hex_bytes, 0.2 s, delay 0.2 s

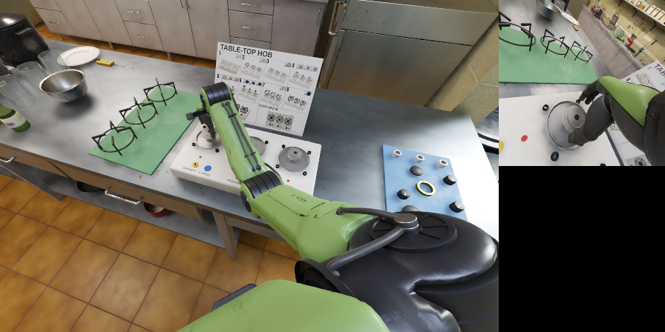R -149 550 564, 0 100 0, -46 0 89, 71, tips 15 4 124, 24 90 125, 7 90 125, -10 40 66. Base. Head -26 54. Camera 672, 0 81 58, 100 0 0

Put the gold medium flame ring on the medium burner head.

7906F271080C81086F41F800800800800800800800800800800800800800800800800800
